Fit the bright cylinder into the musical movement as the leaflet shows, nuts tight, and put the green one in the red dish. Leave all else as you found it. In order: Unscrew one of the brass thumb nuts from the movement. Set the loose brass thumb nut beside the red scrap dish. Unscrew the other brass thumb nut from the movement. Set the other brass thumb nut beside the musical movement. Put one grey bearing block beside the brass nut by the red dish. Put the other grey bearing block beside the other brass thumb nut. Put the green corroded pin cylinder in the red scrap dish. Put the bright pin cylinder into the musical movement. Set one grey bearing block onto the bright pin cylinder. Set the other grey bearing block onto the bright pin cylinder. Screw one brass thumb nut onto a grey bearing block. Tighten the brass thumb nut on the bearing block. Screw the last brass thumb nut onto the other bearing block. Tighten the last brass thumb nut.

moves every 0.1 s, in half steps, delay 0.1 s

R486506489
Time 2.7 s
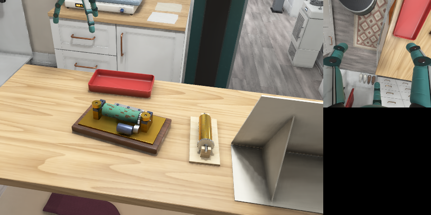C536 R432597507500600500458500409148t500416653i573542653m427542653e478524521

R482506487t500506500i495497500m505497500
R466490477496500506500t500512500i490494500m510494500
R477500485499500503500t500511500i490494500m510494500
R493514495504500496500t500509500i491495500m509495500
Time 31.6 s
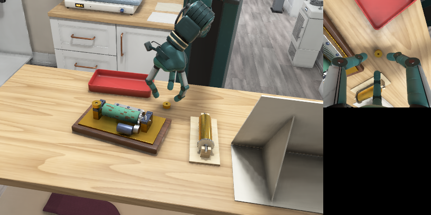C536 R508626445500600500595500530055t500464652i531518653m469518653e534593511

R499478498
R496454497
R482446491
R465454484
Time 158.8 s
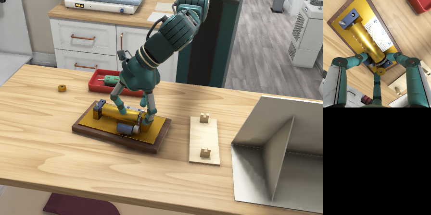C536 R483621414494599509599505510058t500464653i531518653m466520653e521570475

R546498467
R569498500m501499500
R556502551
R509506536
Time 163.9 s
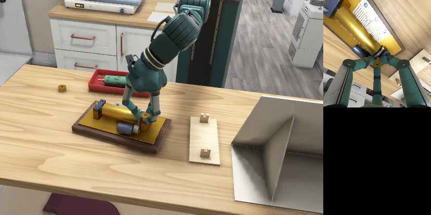C536 R492621410500600500599500487018t500483652i515509652m485509652e524567471

R503500501500512500500
hold
hold
Rt500517492i479487487m521488487
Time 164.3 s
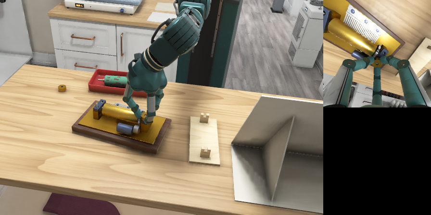C536 R492621410500600500597500477018t500483652i515508652m485509652e524566471

Rt500499500i499500500m501500500
Ri501500500m499500500
Rt500499500i501501500m499500500
R500502500t500499499i501501499m499500499
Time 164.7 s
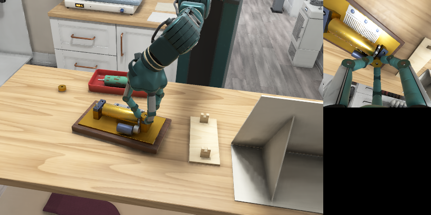C536 R493621410500600500597500477023t500480653i516509653m483510653e524566471

Rt500498499i502501499m499501499
Rt500498499i502501499m498501499
Rt500498500i502501500
R500502500500480500500
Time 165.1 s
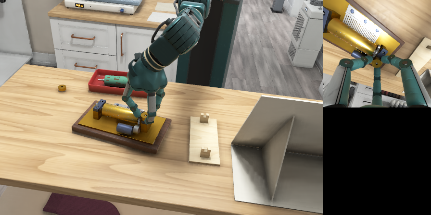C536 R493621410500600500597500477027t500478652i518511652m481511652e524566471

R500502500500446500500
R500502500500420500500
R500502500500412500500i501501501m499500501
R498502501500428500500
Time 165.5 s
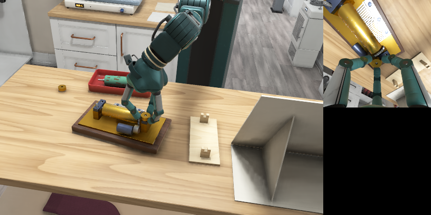C536 R493621410500600500597500526028t500477652i519511652m481511652e524574478

R498502501498464501500
hold
hold
Rt500501501i497498500m503498500
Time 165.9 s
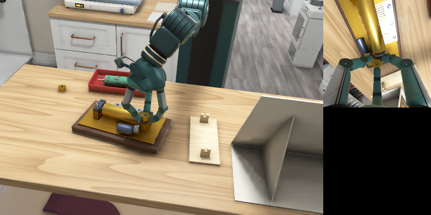C536 R493621410500600500591500541029t500477652i520511653m480512653e524576481

Rt500504501i495497500m505497500
R500502500
Rt500505500i495497500m505497500
Rt500506497i492495496m508495496
